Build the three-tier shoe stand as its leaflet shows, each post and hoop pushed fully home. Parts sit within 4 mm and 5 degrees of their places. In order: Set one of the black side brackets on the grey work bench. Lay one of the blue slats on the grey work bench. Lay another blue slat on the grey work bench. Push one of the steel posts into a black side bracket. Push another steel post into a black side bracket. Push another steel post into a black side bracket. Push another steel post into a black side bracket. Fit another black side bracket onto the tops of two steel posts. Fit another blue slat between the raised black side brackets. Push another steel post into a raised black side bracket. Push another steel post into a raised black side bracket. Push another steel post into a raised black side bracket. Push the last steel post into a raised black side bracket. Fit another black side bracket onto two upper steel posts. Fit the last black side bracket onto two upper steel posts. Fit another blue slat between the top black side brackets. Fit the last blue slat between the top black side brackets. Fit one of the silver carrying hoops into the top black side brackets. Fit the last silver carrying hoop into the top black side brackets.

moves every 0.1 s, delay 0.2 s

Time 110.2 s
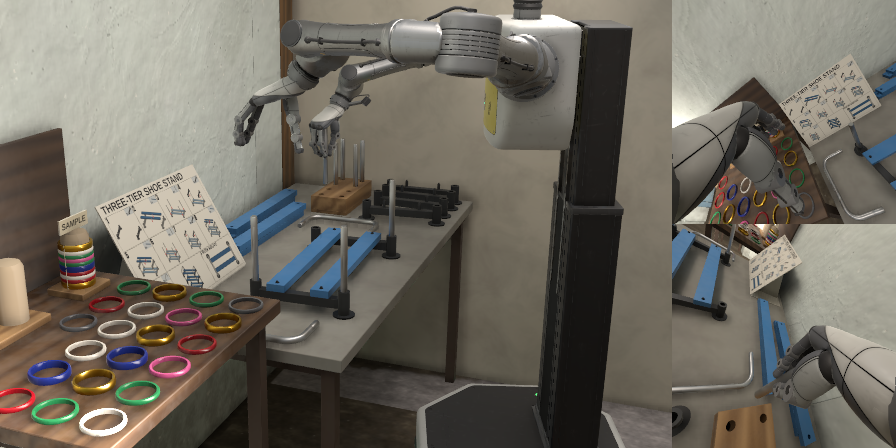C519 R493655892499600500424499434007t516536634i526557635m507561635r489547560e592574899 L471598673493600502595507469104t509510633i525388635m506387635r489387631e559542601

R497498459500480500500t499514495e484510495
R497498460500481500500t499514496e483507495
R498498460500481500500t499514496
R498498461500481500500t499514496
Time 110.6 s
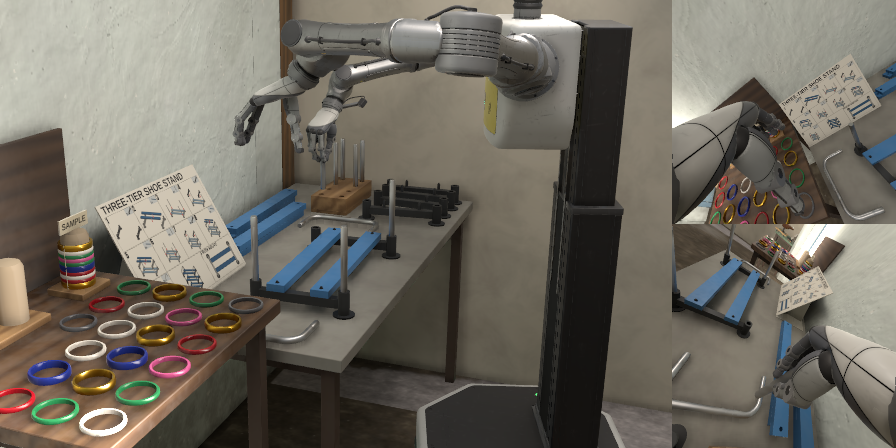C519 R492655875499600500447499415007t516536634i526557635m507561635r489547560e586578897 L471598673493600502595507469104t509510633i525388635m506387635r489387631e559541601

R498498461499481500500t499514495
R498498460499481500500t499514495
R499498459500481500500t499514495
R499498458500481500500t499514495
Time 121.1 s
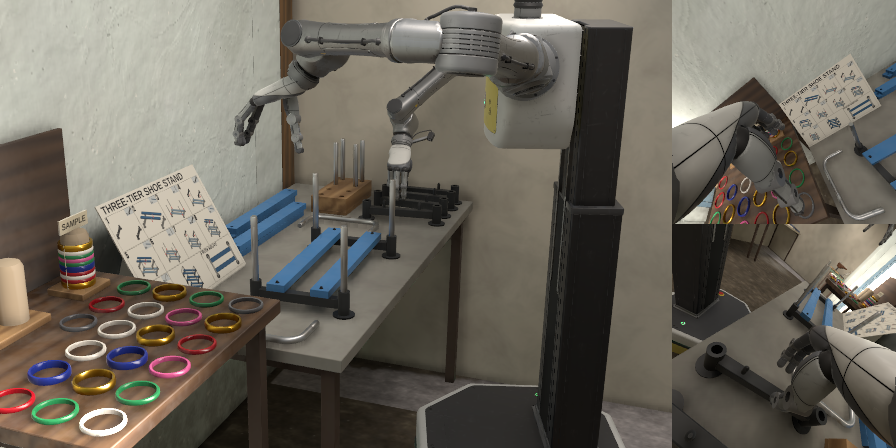C519 R553684881500600500475500403040t514523634i526579635m507578635r489543571e613569900 L471598673493600502595507469104t509510633i525388635m506387635r489387631e558541601

R500524499
R500523500501500501500
R501519499
R501514499
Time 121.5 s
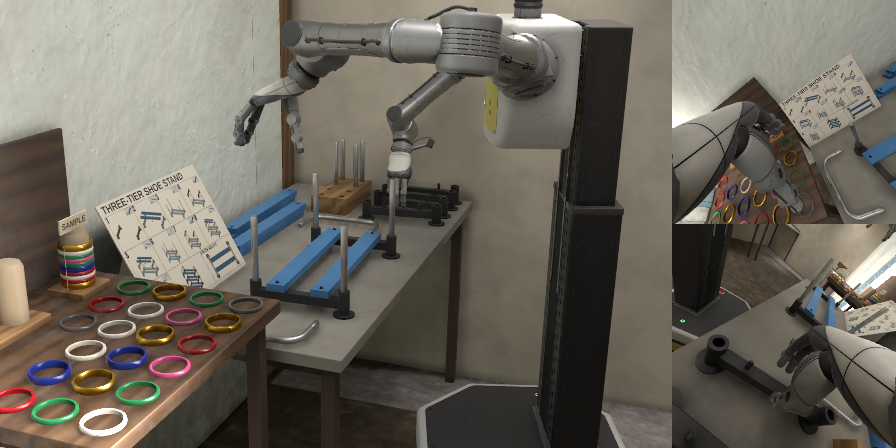C519 R553692881500600499475499403040t514523634i526579635m507578635r489543571e613579899 L471598673493600502595507469104t509510633i525388635m506387635r489387631e558541601

R500507499
hold
hold
Rt500502500m500499500
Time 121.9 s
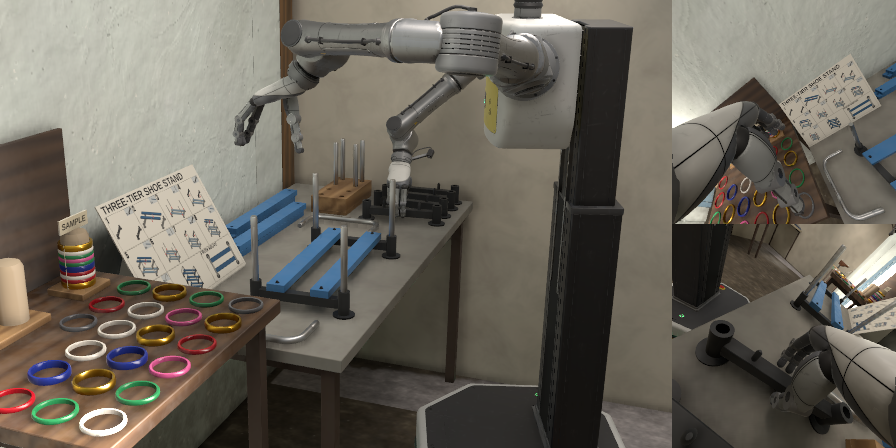C519 R553697881500600500475500403040t514523634i526579635m507578635r489543571e613582899 L471598673493600502595507469104t509510633i525388635m506387635r489387631e558541601

Rt501505500i500497500m500496500
hold
Rt501504500i500497500m500496500
Rt501503500i500497500m500496500
Rt500503500i500497500m500496500
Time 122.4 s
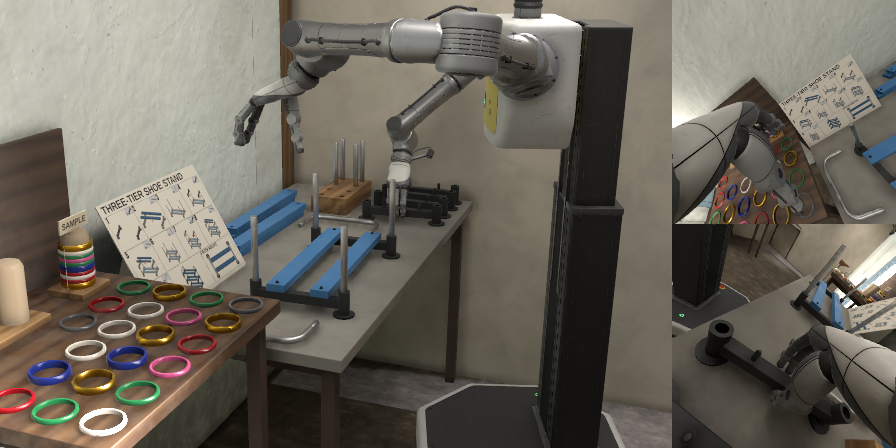C519 R553697881500600500475500403032t515527634i526576635m507575635r489543571e613582899 L471598673493600502595507469104t509510633i525388635m506387635r489387631e558541601

Rt500503500i500497500m500496500
Rt500503500i500497500m500496500
Rt501503500i500497500m500496500
Rt501503500i500497500m500496500
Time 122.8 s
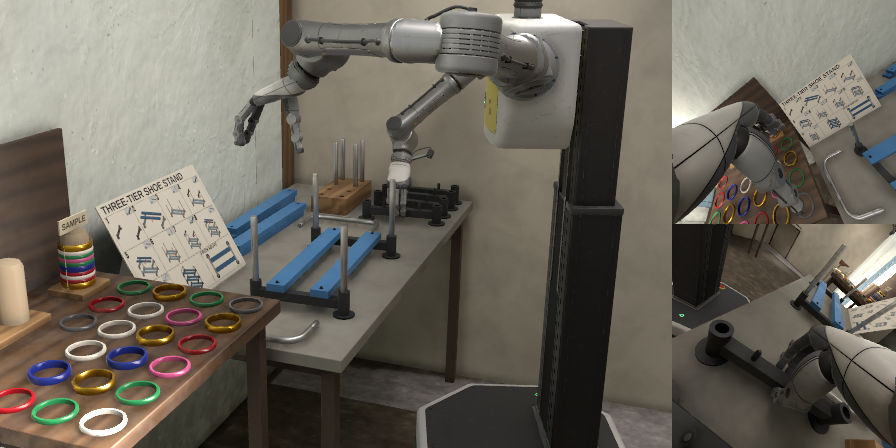C519 R553697881500600500475500403025t515531634i526573635m507570635r489543571e613582899 L471598673493600502595507469104t509510633i525388635m506387635r489387631e558541601

Rt500499500i500497500m500501500
Ri500497501m500501500
Ri500497501
Ri500496500
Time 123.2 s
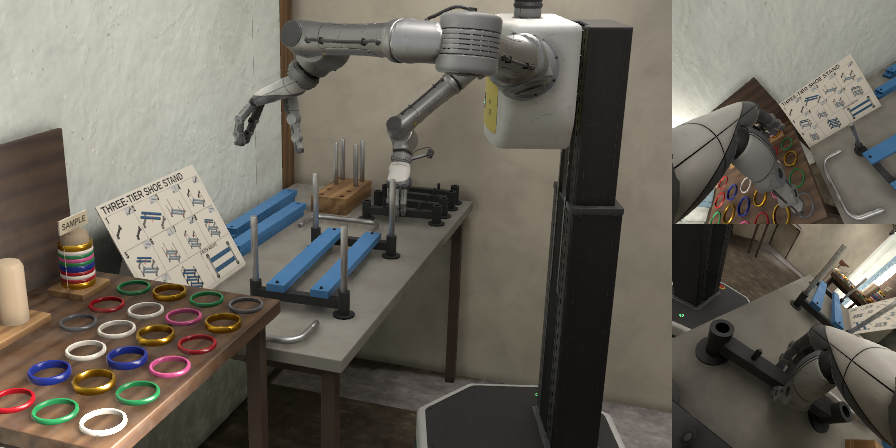C519 R553697881500600500475500403022t515531634i526569635m507569635r489543571e613582899 L471598673493600502595507469104t509510633i525388635m506387635r489387631e558541601

Ri499498500
Rt501509498i499495498m500496498r500500499
Rt502519495i498491497m500492497r500500497
Rt502525492i498488496m500489496
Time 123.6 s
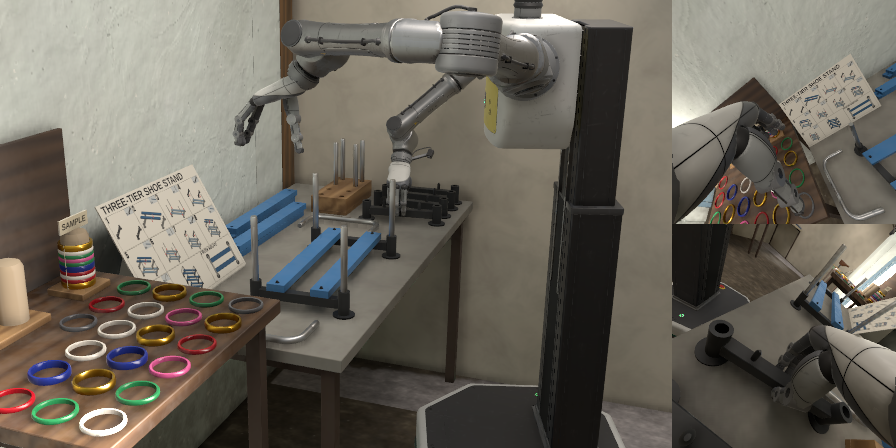C519 R553697881500600500475500403022t515530634i526567636m507569635r489543571e613582899 L471598673493600502595507469104t509510633i525388635m506387635r489387631e558541601

R501498500t502523492r500500497
R501493500t502523492i498487496m499490496r500500497
R501487500t502522493r500500497
R501484499t502522493r500500497
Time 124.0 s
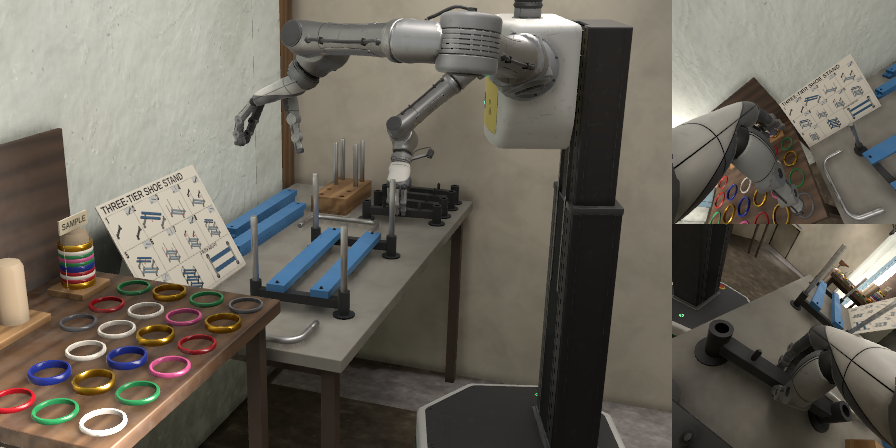C519 R553697881500600500475500403017t516534634i526566636m507567635r489544567e613581899 L471598673493600502595507469104t509510633i525388635m506387635r489387631e558541601

R501485499t502523492r500501497
R501490499t502523492r500501497
Rt502523492r500501497
Rt501523492
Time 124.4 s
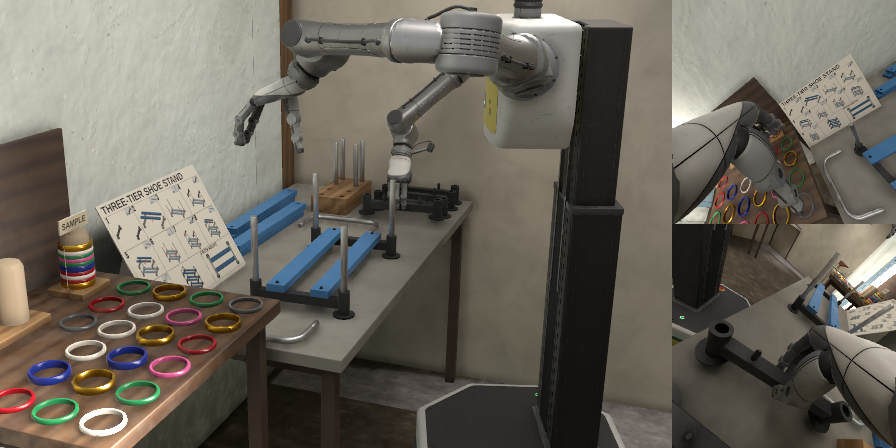C519 R553691881499600501475500403017t516533634i526566636m507566635r489544563e614576900 L471598673493600502595507469104t509510633i525388635m506387635r489387631e558541601

Rt501523492r500501499
R500498498t501523492r499502499
R496491491t501523492
R492483482t501523492
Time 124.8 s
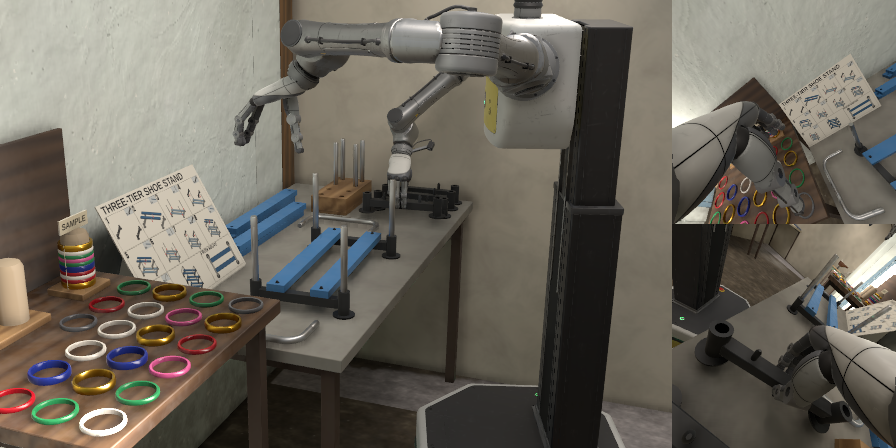C519 R553691881500600500475500403017t516533634i526566636m507566635r489545561e614576900 L471598673493600502595507469104t509510633i525388635m506387635r489387631e558541601

R488476471500501500500t501523492e491482502
R485472463t501523492e490480502
R482470459499501500500t501523492e489484501
R481470458t501523492
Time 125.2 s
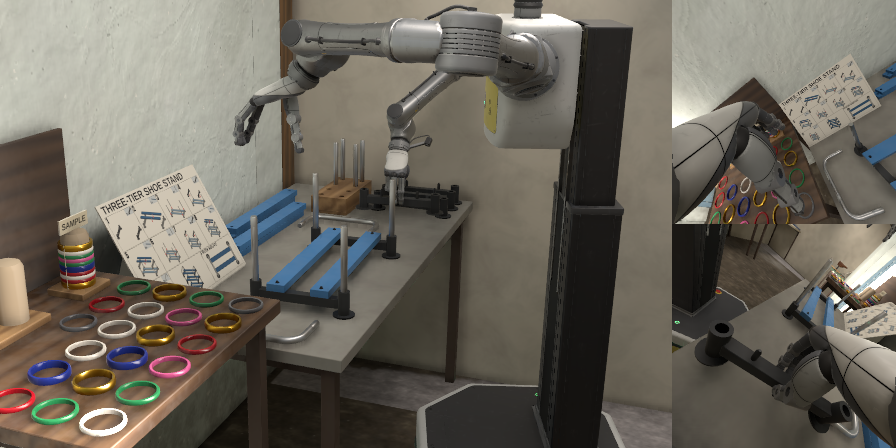C519 R549684872500600501475500403017t516533634i526566636m507566635r488547560e611569900 L471598673493600502595507469104t509510633i525388635m506387635r489387631e558541601

R480469458499501501500t501523492
R481470458t501523492
R480468459499502500500t501523492
R480468460499502500500t501523492
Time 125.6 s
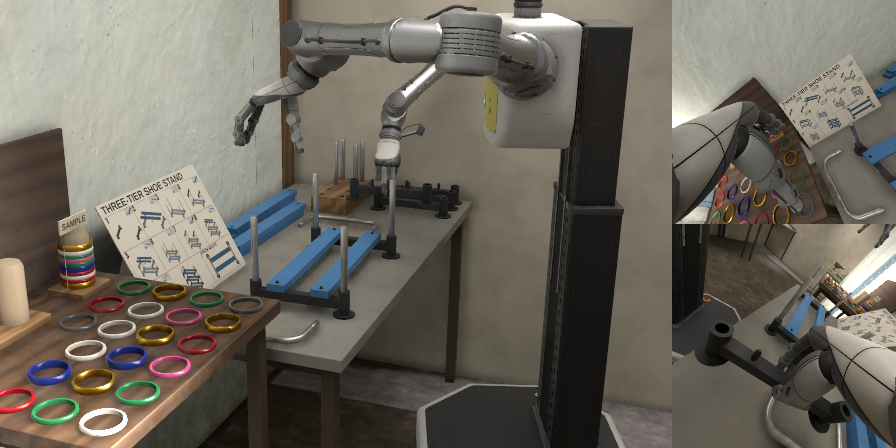C519 R540671854500600500474500404017t516533634i526566636m507566635r488547560e607564900 L471598673493600502595507469104t509510633i525388635m506387635r489387631e558541601

R480468461499502501500t500523492
R480467462t500523492
R479466463499501500500t500523492
R478466464499502500500t500523492i498488496
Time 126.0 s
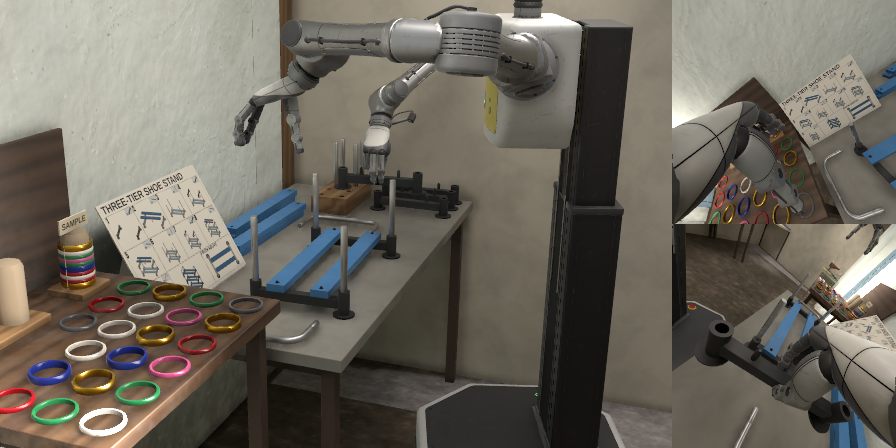C519 R530656835500600500471500404017t516533634i526566636m507566635r488547560e601565900 L471598673493600502595507469104t509510633i525388635m506387635r489387631e558541601

R478467465t500523492
R480469466t500522492
R481474469499501501500t500522492
R484481473t500522492
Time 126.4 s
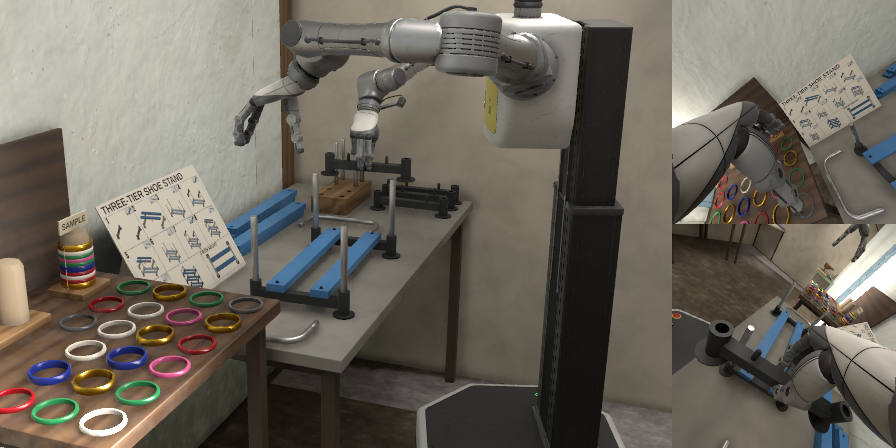C519 R521642820500600499469499405017t516533634i526566636m507566635r488547560e592570899 L471598673493600502595507469104t509510633i525388635m506387635r489387631e558541601

R488491480t500522493
R493500487t500522493
R497503493t500522493
R499501497t500522492
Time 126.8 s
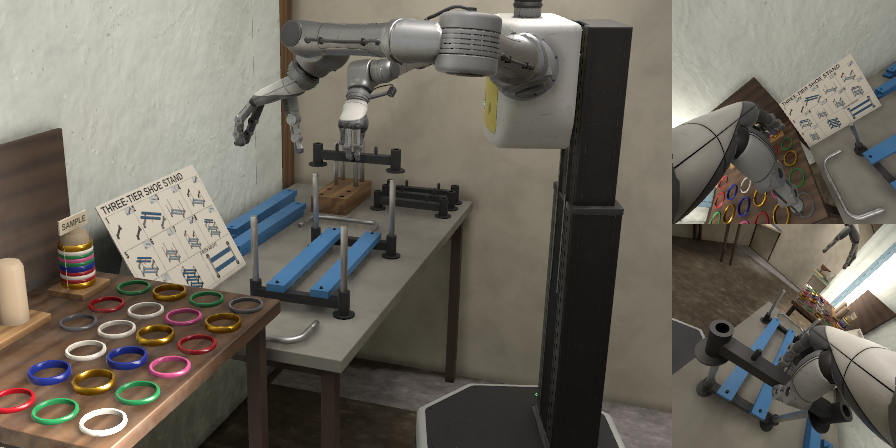C519 R515638812500600499469499405017t516533634i526566636m507566635r488547560e584577896 L471598673493600502595507469104t509510633i525388635m506387635r489387631e558541601

R501500499t499522492
Rt499522492
Rt499522492
Rt499522492
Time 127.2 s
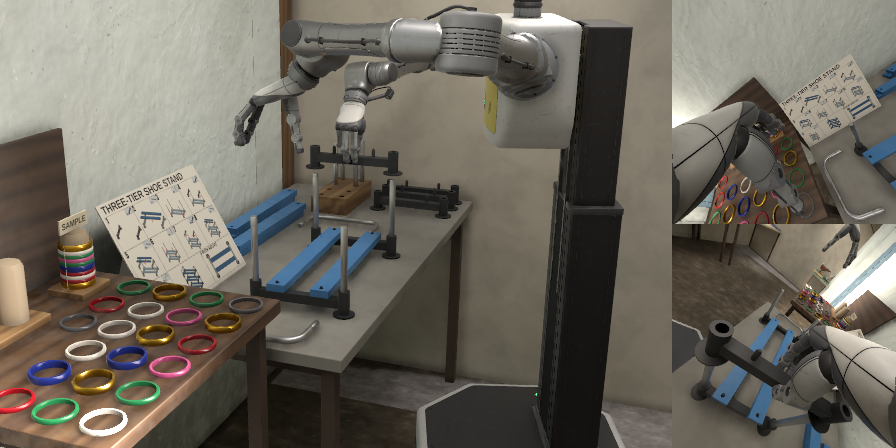C519 R514639810499600499469498405017t516533634i526566636m507566635r488547560e583578896 L471598673493600502595507469104t509510633i525388635m506387635r489387631e559541601

Rt499522493
Rt499522493
Rt499522492
R501499501t499522492
Rt499522492
Rt499522492
Rt499522492
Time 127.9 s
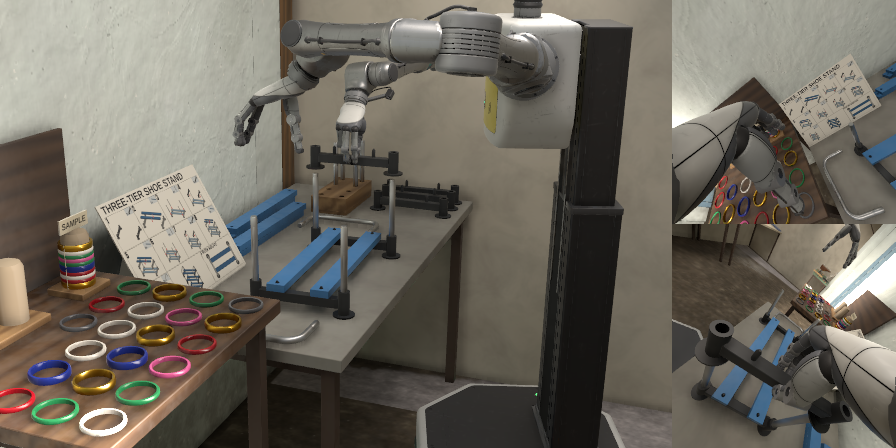C519 R514639811499600498469498405017t516533634i526566636m507566635r488547560e583578896 L471598673493600502595507469104t509510633i525388635m506387635r489387631e559541601

Rt499522493
R501502500t498522493
R501507500500501500500t498522492
R502509500t498522492
R501506500t498522492
Rt498522492
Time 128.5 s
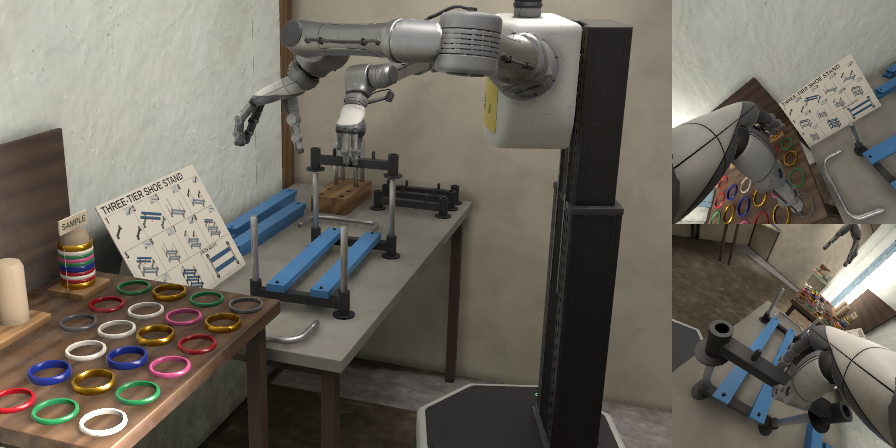C519 R515641811499600498468498405017t516533634i526566636m507566635r488547560e583579896 L471598673493600502595507469104t509510633i525388635m506387635r489387631e559541601

Rt498522492
Rt498522492
Rt498522493
Rt498522493
R501500500t498522492
R501501500t498522492
R501502500500500499500t498522492
R501502500t498522492
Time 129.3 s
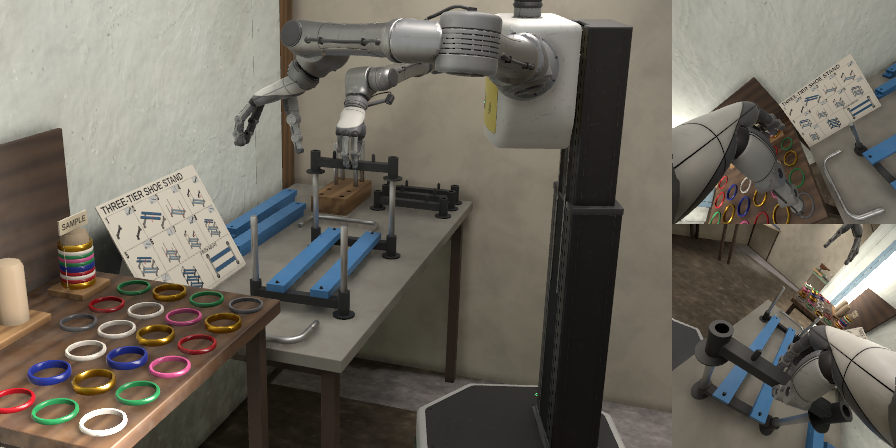C519 R514643811499600498468498405017t516533634i526566636m507566635r488547560e583580896 L471598673493600502595507469104t509510633i525388635m506387635r489387631e559541601

R501502500t497522492
R502502500t497522492
R502502500t497522492
Rt497522492
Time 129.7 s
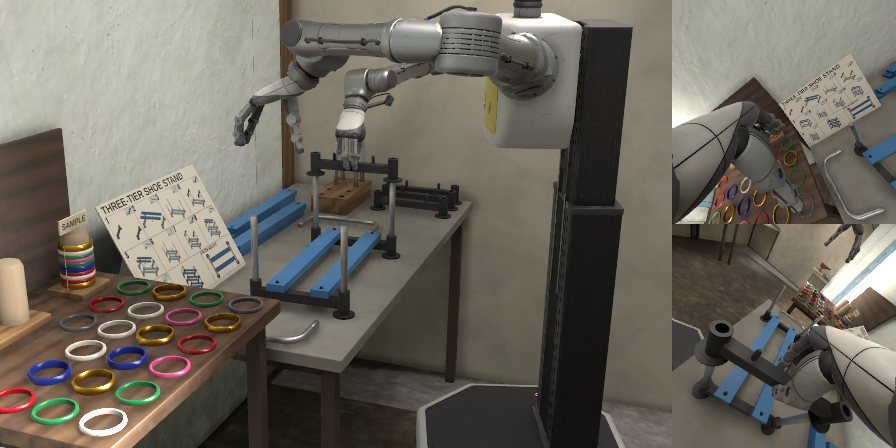C519 R514644811500600498468499405017t516533634i526566636m507566635r488547560e583581896 L471598673493600502595507469104t509510633i525388635m506387635r489387631e559541601

Rt497522493
Rt497522493
Rt497522492
R501501500t497522492
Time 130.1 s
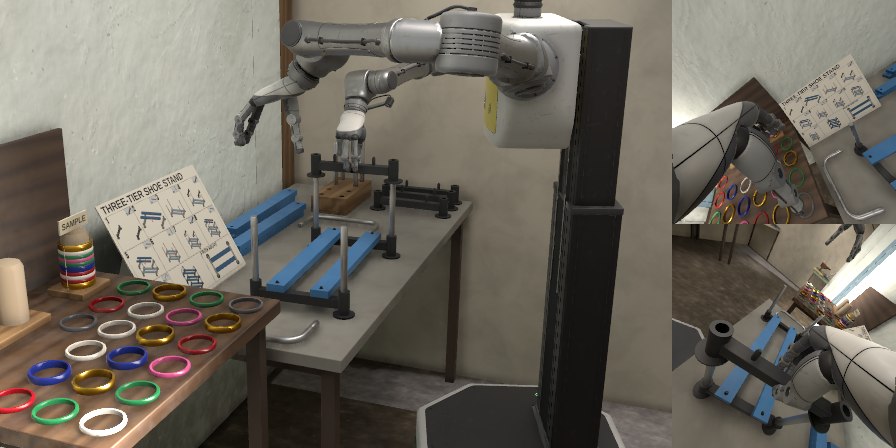C519 R515644811500600498468499405017t516533634i526566636m507566635r488547560e583581895 L471598673493600502595507469104t509510633i525388635m506387635r489387631e559541601

R501504500t497522492i499489496
R501507500t497522492
R501508500501500501500t497522492
R501508500t497522492
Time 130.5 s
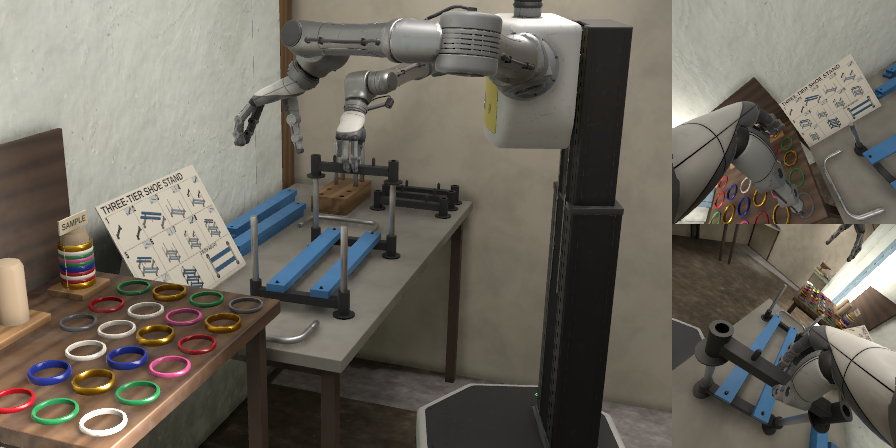C519 R515646811500600498468499405017t516533634i526566636m507566635r488547560e583582895 L471598673493600502595507469104t509510633i525388635m506387635r489387631e559541601

R501508500t497522492
R501507500t497522492
Rt497522492
Rt496522492
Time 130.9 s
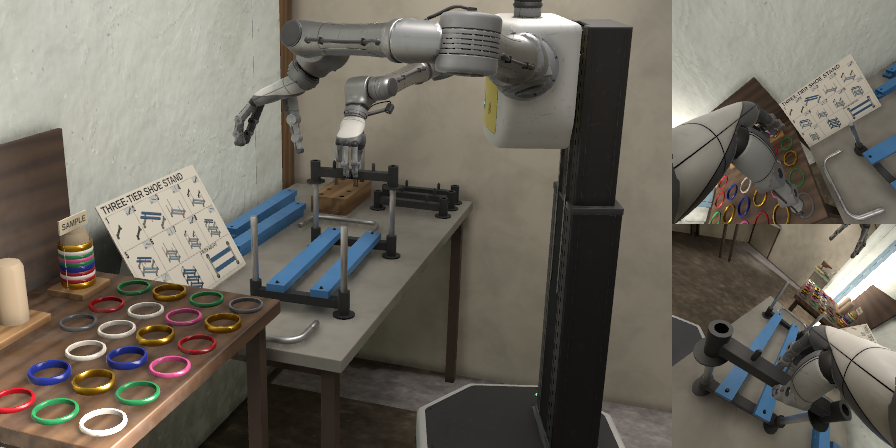C519 R515650811500600499468499405017t516533634i527566635m507566635r488547560e584585895 L471598673493600502595507469104t509510633i525388635m506387635r489387631e559541601

Rt496522492
Rt496522492
Rt498511497i499495498m500495498
Rt500500501i500500501m500499500
Rt500499500i500501500m500501500
hold
Rt500500499i500501499m500501500
R501500500i500501500m500501500
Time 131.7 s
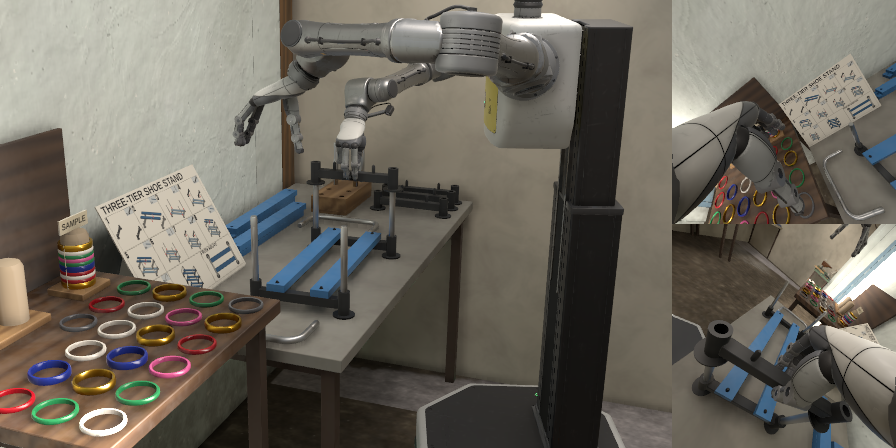C519 R515650811500600499468499405021t515531634i527567636m507568635r488547560e584585895 L471598673493600502595507469104t509510633i525388635m506387635r489387631e558541601

Rt499496500i500506500m500505500
Rt499491500i499510500m500509500r500498505
Rt499493500i499508500r500499505
Rt500497500r501499506
Rr501499506
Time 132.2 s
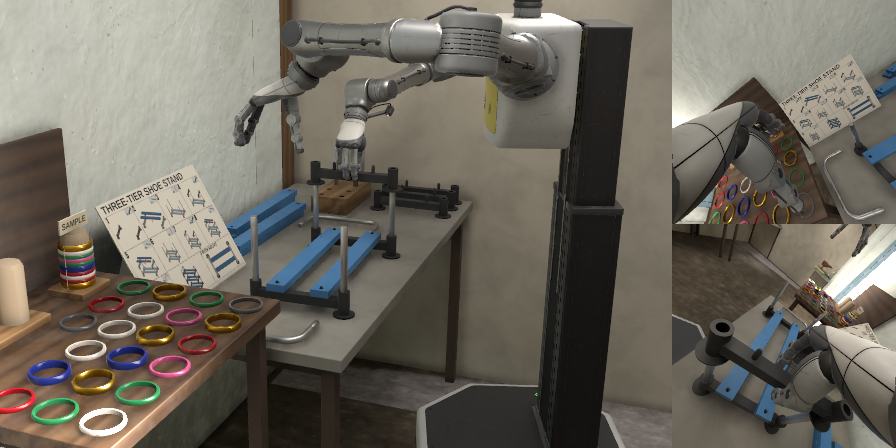C519 R515650811500600499468499405034t514525634i526575635m507575635r489545563e584585895 L471598673493600502595507469104t509510633i525388635m506387635r489387631e558541601

hold
Rr500499504
hold
hold
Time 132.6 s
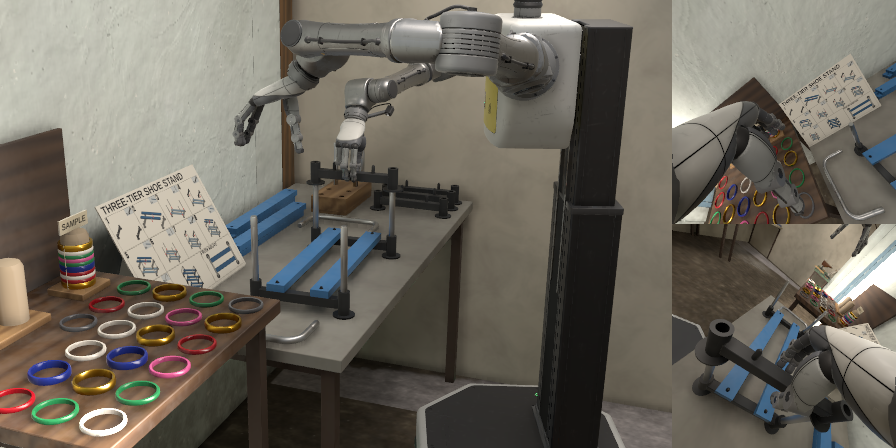C519 R515650811500600499468499405037t514524634i526577635m507577635r489544571e584585895 L471598673493600502595507469104t509510633i525388635m506387635r489387631e558541601

R501487500
R502476501
R504473508500503500500
R506477517499508500500t500499501i500502500m500502501
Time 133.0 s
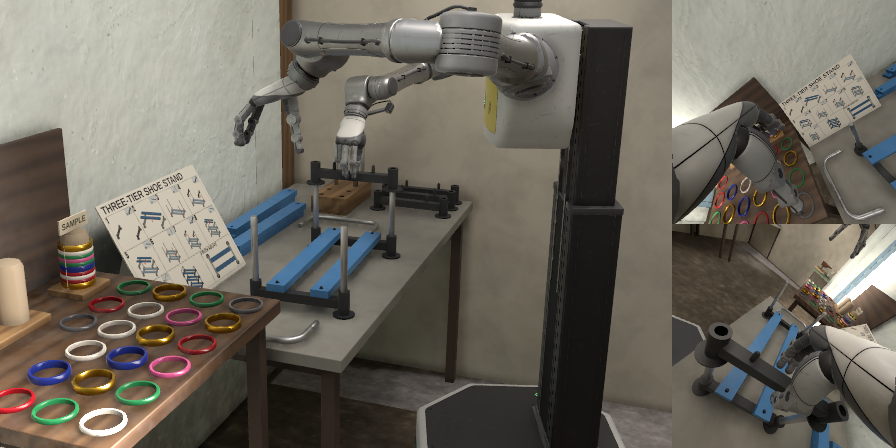C519 R515645811500600499468499405037t514524634i526577635m507577635r489544571e584582895 L471598673493600502595507469104t509510633i525388635m506387635r489387631e558541601

R509489528499513500500
R511501535500517500500t500499500i500501500
R511507536500519500500
R510508533500519500500
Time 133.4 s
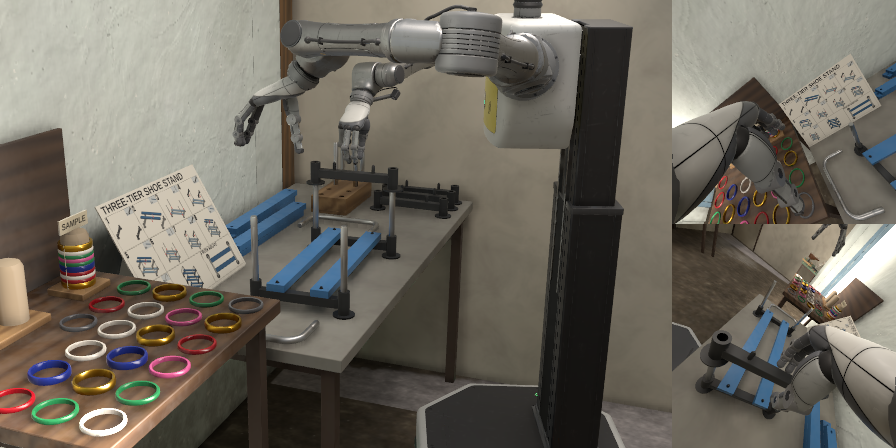C519 R518640822499600499451499413040t514523635i526579636m507579636r489544571e595570899 L471598673493600502595507469104t509510633i525388635m506387635r489387631e559541601

R510508530500519500500
R509508527500519500500
R509508526501518500500
R510508525501518500500
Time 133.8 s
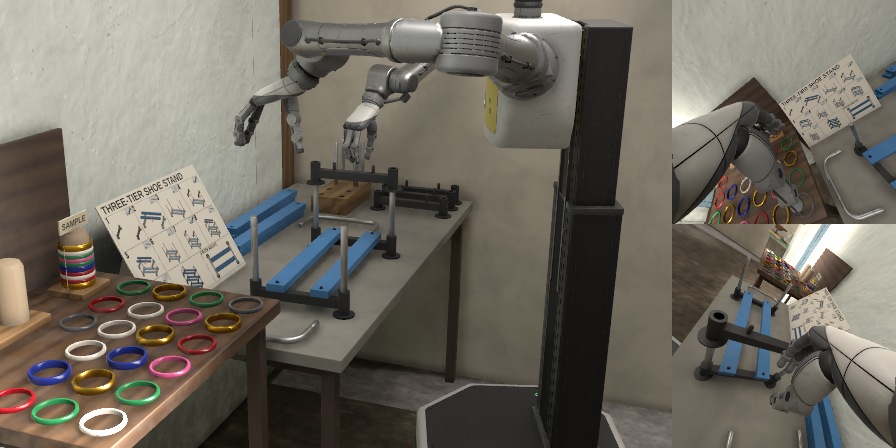C519 R521644835499600499429499430040t514523634i526579636m507579636r489544571e606561900 L471598673493600502595507469104t509510633i525388635m506387635r489387631e558541601

R510508525500519500500
R510508524500519500500
R510508522500519500500
R510508521501519500500e523515499
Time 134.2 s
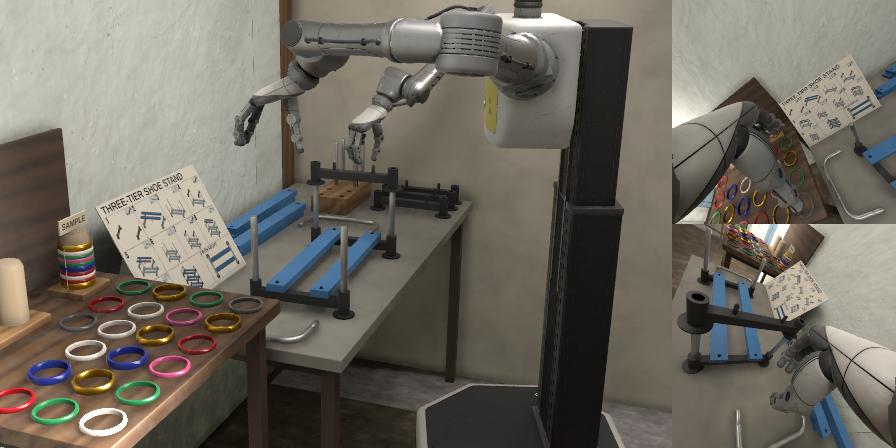C519 R525648847500600499411499455040t514523634i526579636m507579636r489544571e615560900 L471598673493600502595507469104t509510633i525388635m506387635r489387631e558541601

R510508522501519501500
R510507521501519501500
R511507521500519500500
R511507520500519500500
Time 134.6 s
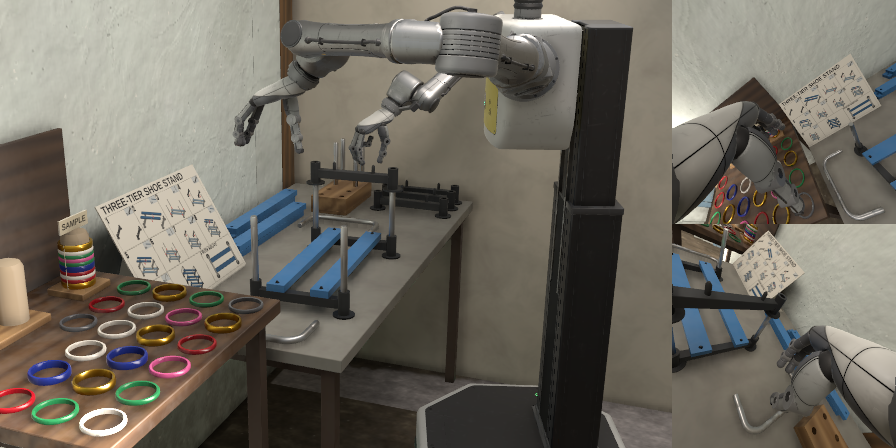C519 R529651855499600499402499478040t514523634i526579636m507579636r489544571e626567899 L471598673493600502595507469104t509510633i525388635m506387635r489387631e558542601

R511508519501519500500
R510507518501519499500
R510507518500519499500
R510507518500519500500
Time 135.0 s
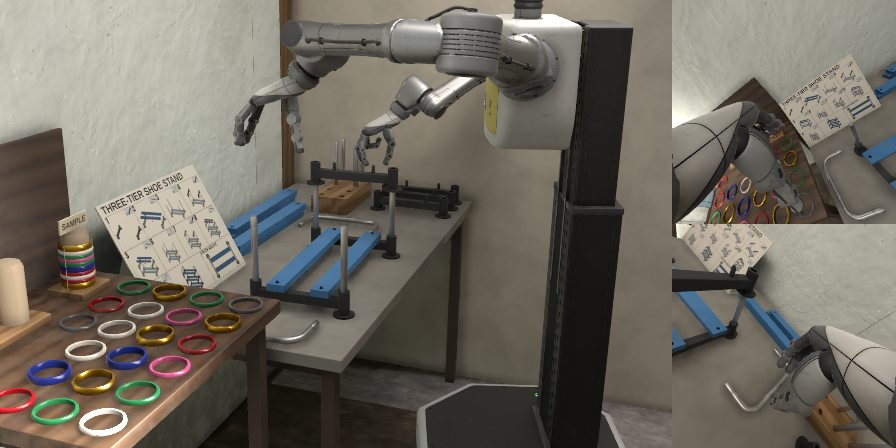C519 R533654864499600499400499507040t514523634i526579636m507579636r489544571e636577896 L471598673493600502595507469104t509510633i525388635m506387635r489387631e558542601

R511508518501519500500
R510507517501518500500
R507504510501511500500
hold
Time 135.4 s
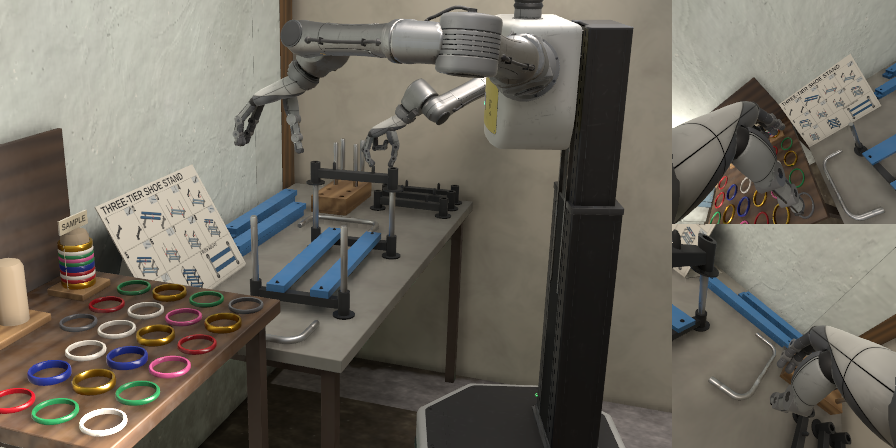C519 R537657872499600499406499534040t514523634i526579636m507579636r489544571e644587892 L471598673493600502595507469104t509510633i525388635m506387635r489387631e558542601

hold
hold
hold
hold
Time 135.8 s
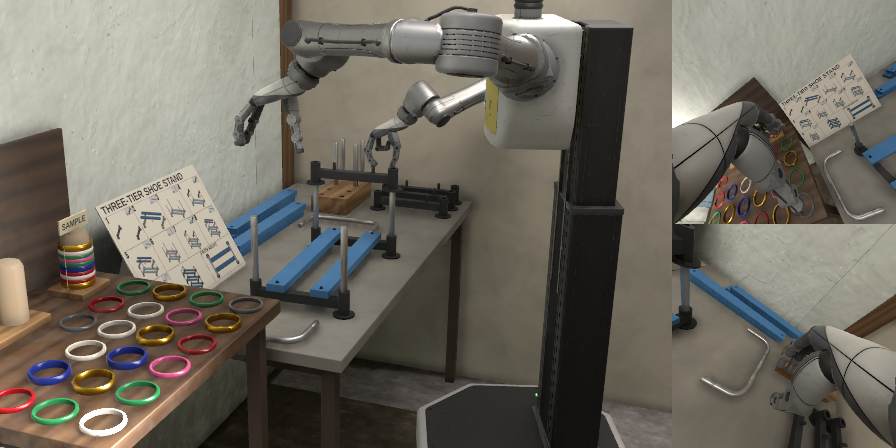C519 R538658873499600500407499537040t514523634i526579636m507579636r489544571e644588891 L471598673493600502595507469104t509510633i525388635m506387635r489387631e558542601

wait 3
R505502507500508500500e502505498
R509506515500516500500
R512507518500519500500
R512507518500519500500
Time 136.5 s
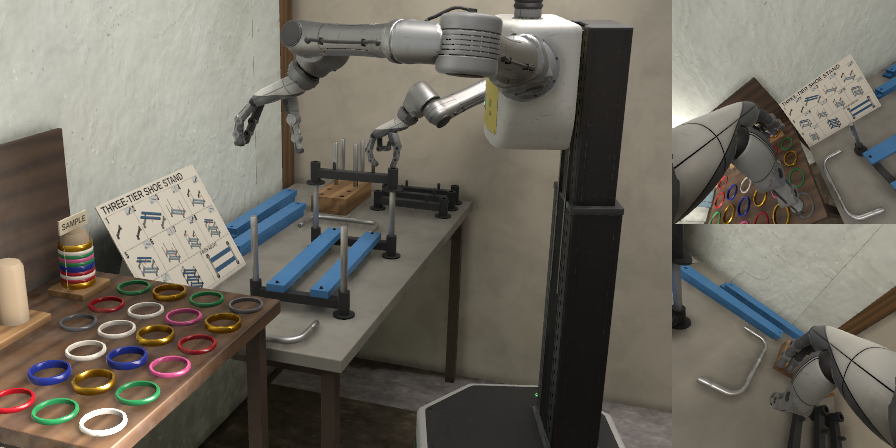C519 R539659876499600500412499547040t514523634i526579636m507579636r489544571e646591890 L471598673493600502595507469104t509510633i525388635m506387635r489387631e558542601

R512507519500519500500
R512507519500519500500
R512507519501519499500
R512508519501519499500e500515493
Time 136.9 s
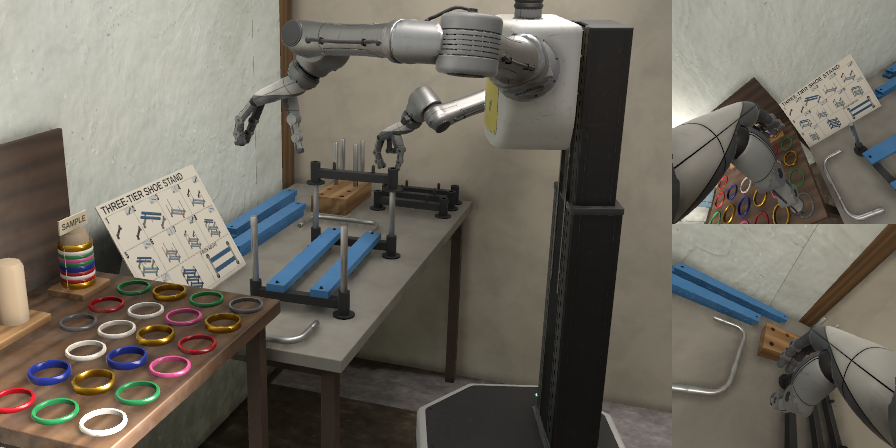C519 R544662884499600499428500570040t514523634i526579636m507579636r489544571e649598886 L471598673493600502595507469104t509510633i525388635m506387635r489387631e558542601

R513508519500519500500e500513493
R513508519500519500500e500514493
R513508519501519500500e498515493
R513508520501519499500
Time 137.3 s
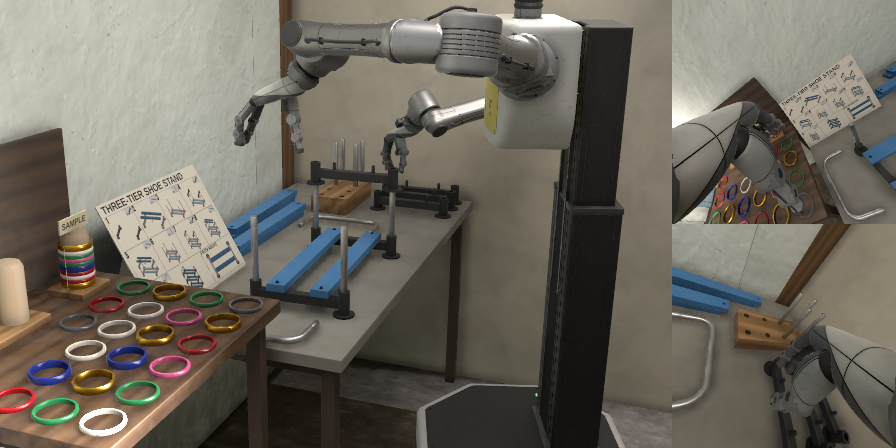C519 R549666892499600499451500587040t514523634i526579636m507579636r489544571e650604883 L471598673493600502595507469104t509510633i525388635m506387635r489387631e558542601

R514508521500519499500
R514509521500519500500
R515509521501519500500
R515509522501519499500
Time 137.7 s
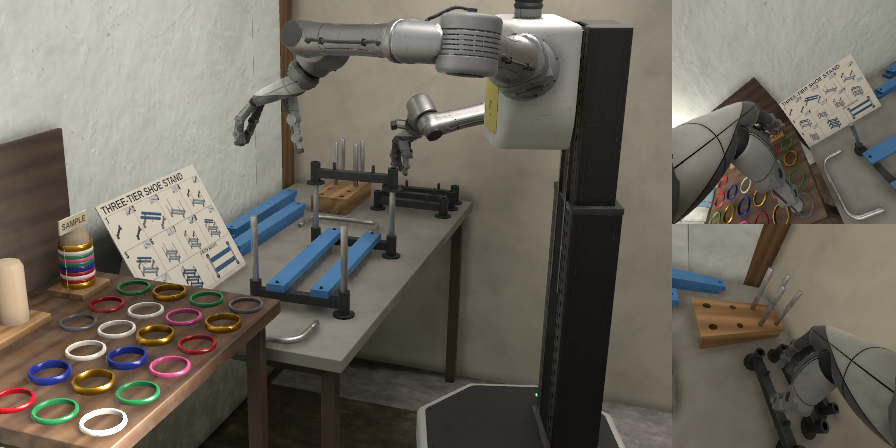C519 R555670901499600499477501597040t514523634i526579636m507579636r489544571e650610879 L471598673493600502595507469104t509510633i525388635m506387635r489387631e558541601

R515510524501519499500e494511496
R516512525501519500500e494510496
R517512526500519500500e494510495
R517513526500518500500e493510495
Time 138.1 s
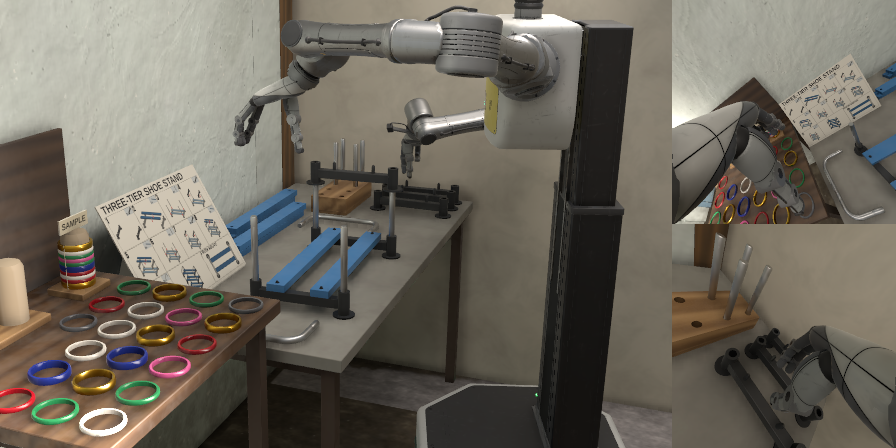C519 R561675911499600500505500600040t514523634i526579636m507579636r489544571e649615877 L471598673493600502595507469104t509510633i525388635m506387635r489387631e558542601

R516513524501516499500e493510496
R515512521501513499500e493508498
R511512516501510500500
R508511511501507500500
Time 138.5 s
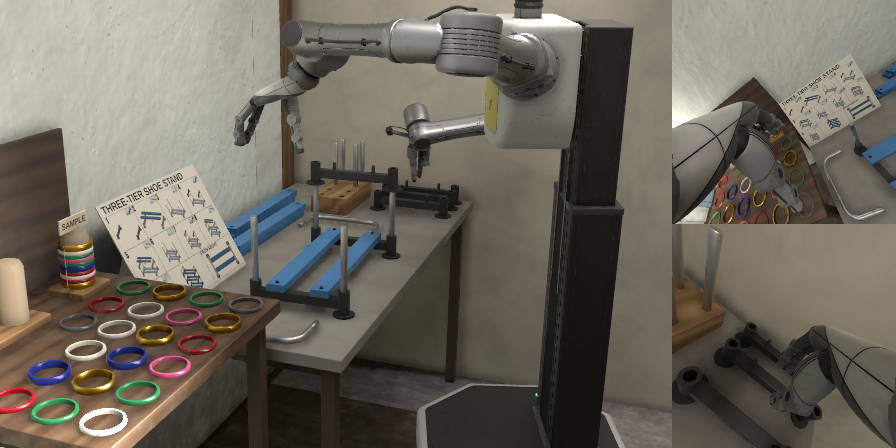C519 R568680922500600500529500596040t514523634i526579636m507579636r489544571e646619875 L471598673493600502595507469104t509510633i525388635m506387635r489387631e558541601

R505506506500504500500
R502502502
R501500500
R501499500
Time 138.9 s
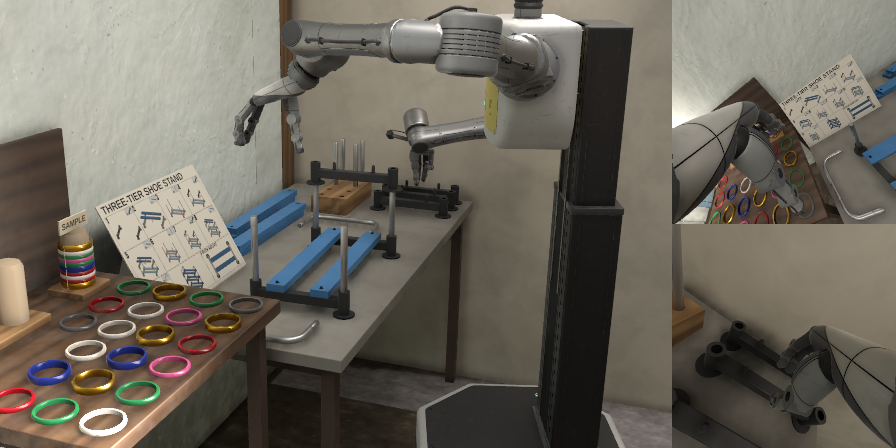C519 R570684925500600499535501593040t514523634i526579636m507579636r489544571e645621874 L471598673493600502595507469104t509510633i525388635m506387635r489387631e558541601

hold
hold
R500509499
R500519499501500500500
R501524499
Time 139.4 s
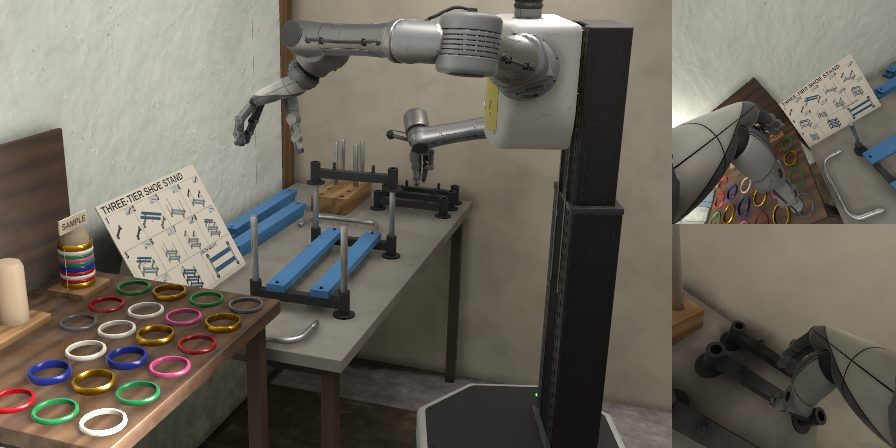C519 R570685925500600500535500594040t514523634i526579636m507579636r489544571e645621874 L471598673493600502595507469104t509510633i525388635m506387635r489387631e558541601

R501523500
R501520500e495506497
R501514499e496503499
R501507499
